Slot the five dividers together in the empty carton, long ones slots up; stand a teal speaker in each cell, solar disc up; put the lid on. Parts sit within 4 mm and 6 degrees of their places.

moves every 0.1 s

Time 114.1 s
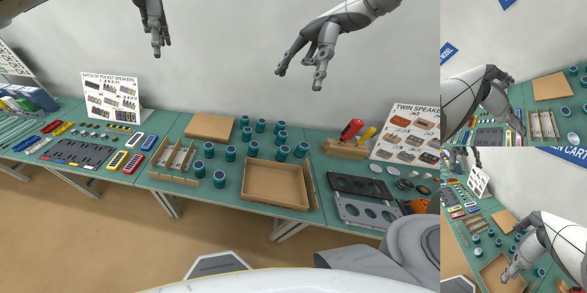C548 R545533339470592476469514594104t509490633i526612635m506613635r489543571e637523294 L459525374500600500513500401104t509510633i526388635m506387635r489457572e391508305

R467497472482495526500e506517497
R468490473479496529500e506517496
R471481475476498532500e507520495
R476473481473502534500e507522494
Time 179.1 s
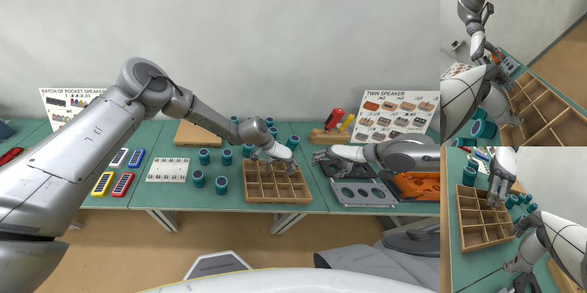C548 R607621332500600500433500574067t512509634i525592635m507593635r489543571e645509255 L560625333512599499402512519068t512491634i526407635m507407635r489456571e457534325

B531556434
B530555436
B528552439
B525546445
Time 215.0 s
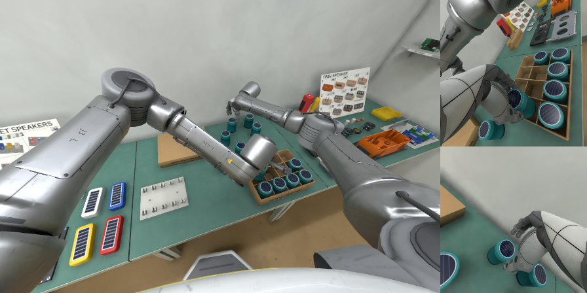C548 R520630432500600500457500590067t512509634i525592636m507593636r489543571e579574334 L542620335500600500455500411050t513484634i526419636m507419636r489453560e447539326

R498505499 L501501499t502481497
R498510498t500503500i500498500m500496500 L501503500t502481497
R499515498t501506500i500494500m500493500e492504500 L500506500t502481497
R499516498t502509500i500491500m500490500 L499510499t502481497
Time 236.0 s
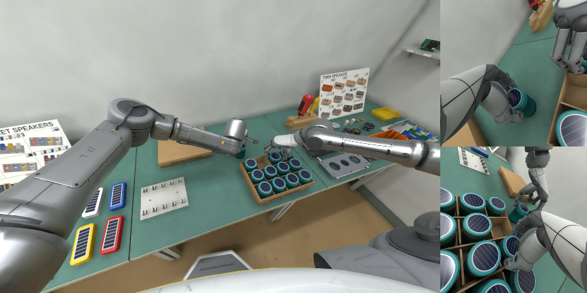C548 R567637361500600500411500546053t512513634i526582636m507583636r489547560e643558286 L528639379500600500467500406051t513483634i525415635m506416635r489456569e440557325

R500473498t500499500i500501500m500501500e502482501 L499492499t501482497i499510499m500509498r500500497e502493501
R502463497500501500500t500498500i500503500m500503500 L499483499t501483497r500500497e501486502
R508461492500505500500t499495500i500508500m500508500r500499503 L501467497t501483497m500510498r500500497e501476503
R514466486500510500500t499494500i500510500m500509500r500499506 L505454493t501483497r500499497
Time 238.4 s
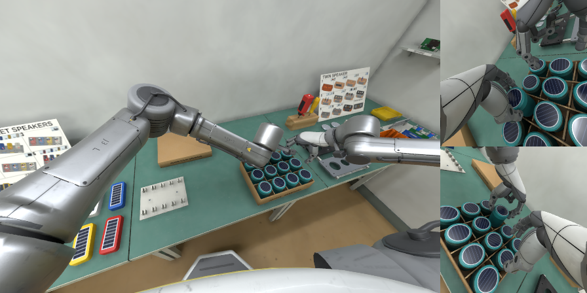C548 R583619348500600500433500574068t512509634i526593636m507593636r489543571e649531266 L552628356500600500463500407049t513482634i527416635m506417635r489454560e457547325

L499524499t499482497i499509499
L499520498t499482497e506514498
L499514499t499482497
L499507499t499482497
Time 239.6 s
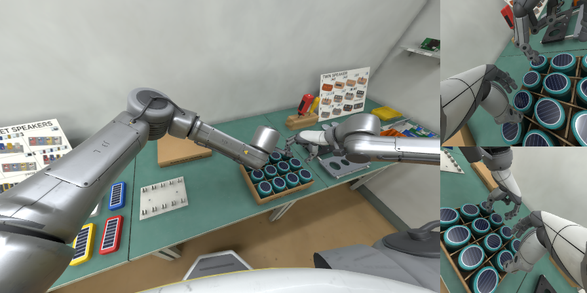C548 R582618348500600500434500575068t512509634i526593636m507593636r489543571e649531267 L549629356501600500464500407056t513485634i527413635m507413635r489454560e455550325

R477496512498504502500 L460485506498494497500t499507500i499493500m500493500r500501506e465489505
R465498520498506502500 L450491508498493497500t499505500r500501507e455492503
R457498524498507502500 L446494509498492497500i499498500r500501506e454497501
R455498526497508503500 L446497509498491497500r500501505e454498498
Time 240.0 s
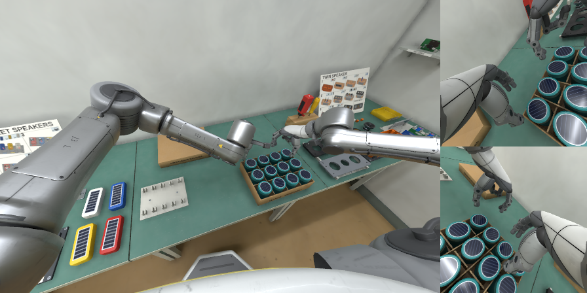C548 R567618358496600496441501581068t512509634i526593636m507593636r489543571e648546277 L528625360506600498475500403068t512491634i526407635m507407635r489455568e436547326

R455498526497508504500 L446498508499491497500r500501504e453501495
R455498526498508504500 L446499507499492497500e452502492
R455498525498508503500 L447500507499492496500r500501501e455502490
R455499525498508503500 L446499508499491496500e455501487
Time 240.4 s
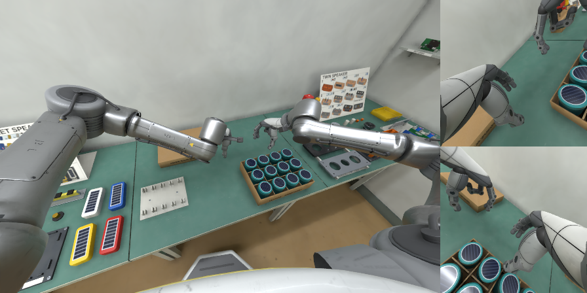C548 R547618369489599491451503587068t512509634i526593636m507593636r489543571e637563295 L505625364512599498488500401068t512491634i526407635m507407635r489456571e415547323

R455499526499508504500 L446499508499491497500e457501485
R455500526499508504500 L446500507499492497500e458500483
R455500526499509504500 L446500508499492497500e459500481
R455499526499509504500 L447500508499492497500e461500479
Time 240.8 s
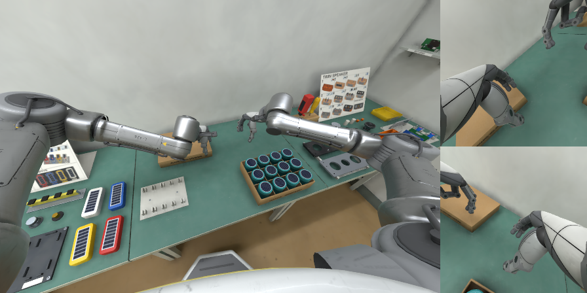C548 R528617381482598490462503593068t512509634i526593636m507593636r489543571e622573310 L482625368517599499501499400068t512491634i526407635m507407635r489457571e396546315

R455499526499508504500 L447499508499491496500e465498479
R456500525499508504500 L447499507500491496500e467497478
R456503524500508505500 L446499507500492497500
R458507524500508505500 L446500507500492497500
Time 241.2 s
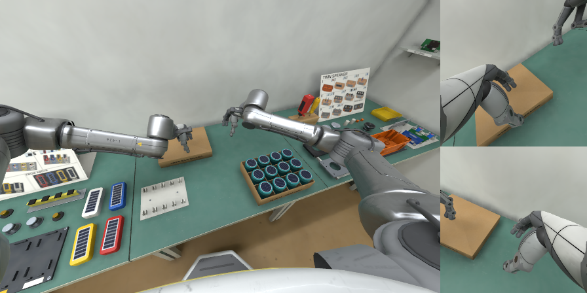C548 R508619393474596489473503596068t512509634i526593636m507593636r489543571e604580321 L459625372522597501513498401068t512491634i526407635m507407635r489457571e380546304

R460511524500508504500 L447499508500491496500
R463518522500507504500e458513513 L447500508500491496500e476498476
R468524519500506503500 L448500507501492497500e479497478
R476530514501505503500 L449502507501492497500e482498479
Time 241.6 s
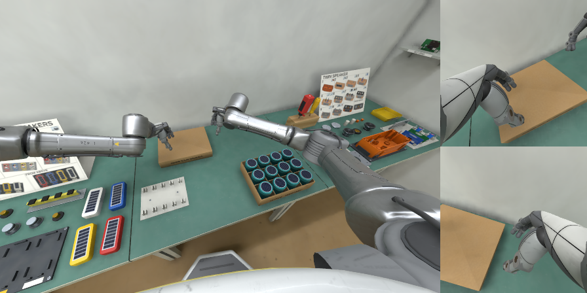C548 R493627402469595490482505598068t512509634i526593636m507593636r489543571e586585327 L437626376527596505526497403068t512491634i526407635m507407635r489457571e369545293

R484534509501504502500 L450503507501492497500
R493529505 L452507507501492497500
R499519502501501501500 L455511506501492497500
R502510500 L460517505501493498500
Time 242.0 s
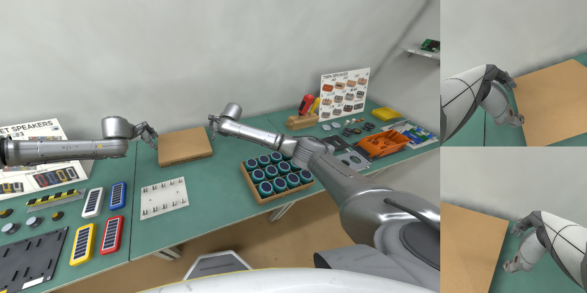C548 R489638404467594491485504599068t512509634i526593636m507593636r489543571e579592326 L416630379532594509537496407068t512491634i526407635m507407635r489457571e362546284

L467522504501494498500e497515494
L481521503e501515500
L493516501e502514501
L499509499e503510504
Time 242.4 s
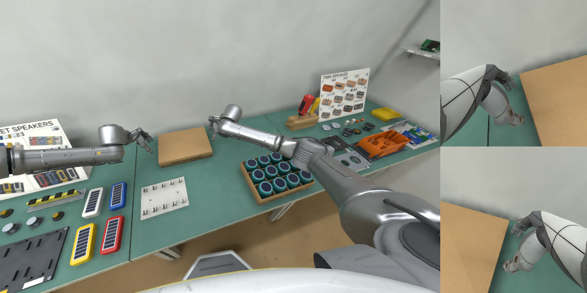C548 R489639404467594492485504599068t512509634i526593636m507593636r489543571e579593326 L408639381533594510540496409068t512491634i526407635m507407635r489457571e361552282

L501501499501499500500e502502503
Le502502503
hold
hold
hold
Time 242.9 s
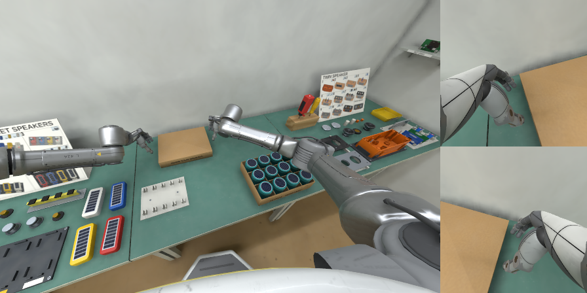C548 R489639404467594492485504599068t512509634i526593636m507593636r489543571e579593326 L408639381533594511541497409068t512491634i526407635m507407635r489457571e361553282

hold
R502499499 L502499499
R503499499 L503498499
hold
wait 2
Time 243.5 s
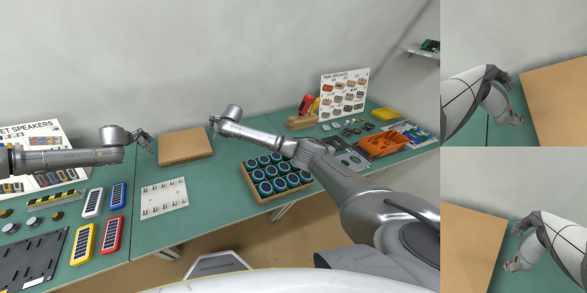C548 R490639404467594492485504599068t512509634i526593636m507593636r489543571e579593326 L409638381533594511541497409068t512491634i526407635m507407635r489457571e361553282

R500505499 L502505500
R498511498 L504511500
R497517498 L505517500
R497520498 L505520501
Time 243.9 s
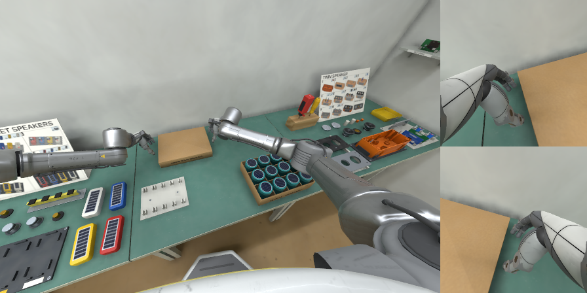C548 R489643404467594491485504599068t512509634i526593636m507593636r489543571e578595325 L410643381533594511541497409068t512491634i526407635m507407635r489457571e362556283

R497519498 L506519501
R496514497 L507514501
R495507497 L507507500
R495501497 L507501500
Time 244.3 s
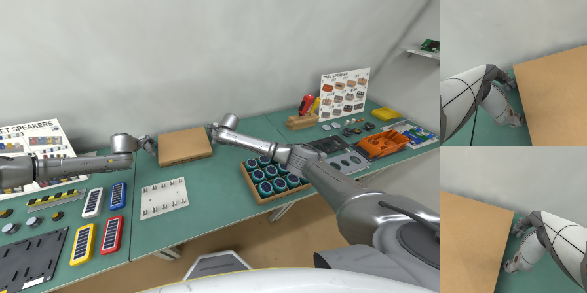C548 R487650403467594491485504599068t512509634i526593636m507593636r489543571e575598323 L412650382533594511541496409068t512491634i526407635m507407635r489457571e364562284

R495498497 L507498501
R495498497 L506498501
L506499500
R497498498 L505498500t500499500
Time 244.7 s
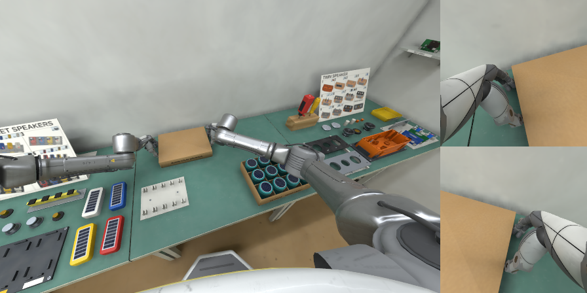C548 R485650403468594492485504599068t512509634i525593636m507593636r489543571e574598323 L413650382532594511541497409068t512491634i524407635m507407635r489457571e365563285

R497493498i501499499m500500499 L505493500i502500500
R497487498 L505486500e501490504
R498475497i502499500 L505475499e499481504
R501465496e507485508 L507466498i502501500
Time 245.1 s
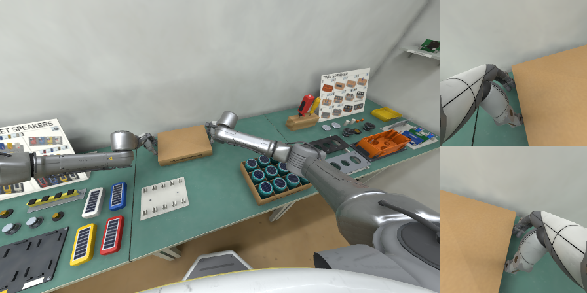C548 R485645403468594492485503599068t512509634i524593635m507593635r489543571e575596324 L414645382532594512541497409068t512491634i525407635m507407635r489457571e364558285

R507461493i502498500e514482508 L514460495
R514460491t500501500i502498500 L521459493
R523465487 L531465489
R531473484i503498500 L539473485i502502500
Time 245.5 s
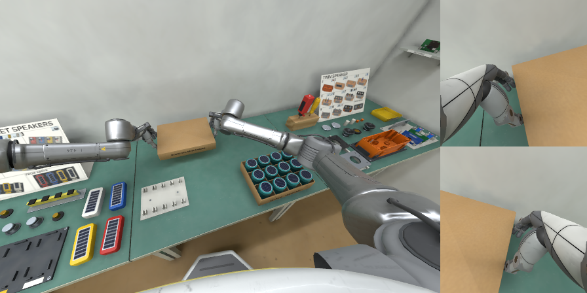C548 R492629400468594493486503599068t512509634i525593635m507593635r489543571e585590326 L420629379532594512542497409068t512491634i525407635m507407635r489457571e363549285

R537482482 L545482483e509495513
R540489481 L548489482e512501516
R542495479 L549494480e515505519
R541498479t500502499 L549497480
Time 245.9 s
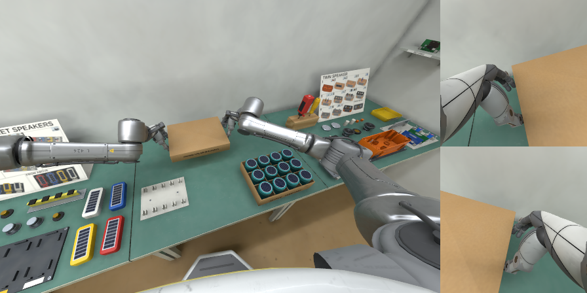C548 R510624393467594493486503599068t512509634i525593635m507593635r489543571e602587319 L438624372532594512542497409068t512491634i525407635m507407635r489457571e366548289

R542500479 L550499480
R541498480499498501500 L549499480499500499500i503502501
R541499479i502497501e537487476 L549499480e526510524
R541499479e536485474 L549499480t500499499e528509526
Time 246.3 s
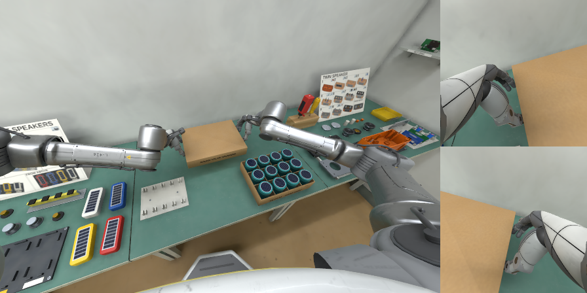C548 R529624385467594492485503599068t512509633i525594635m507593635r489543571e620584308 L457624363532594512543497410068t512491634i525407636m507407635r489457571e374553298

R542499479t500501501e534484472 L549498480500501500500e530511525
R541499479e532483471 L549498480e533513525
R541499479i503497500e530480471 L549499479e535513524
R540499479500498501500 L548499479500501499500e537512523
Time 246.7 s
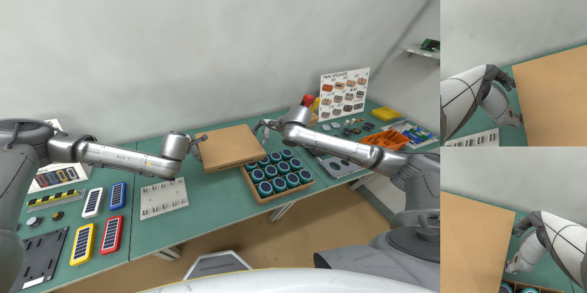C548 R548624377467594492485503599068t512509634i525592636m507593635r489543571e634576294 L477624355531594512543497410067t512491633i525407636m507407635r489457571e387558308

R540499479 L548499480t500500501i503503500e540511522
R540499478 L548499480i503503499e542512520
R541499478 L548499479e545512518
R540499479 L548499479500501499500e546512516
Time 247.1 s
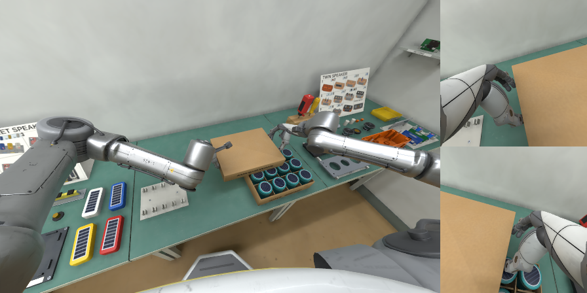C548 R568624369467594492484503599068t512509634i525593636m507593635r489543571e645564280 L496624347532594512544497410068t512491634i525407635m507407635r489457571e404563317

R540499479 L548499479e548511514
R540498479499498500500t500502500 L548498480e549509512
R539499479 L547498480t500499500e549509509
R537500480i504497500 L544499481e548510505
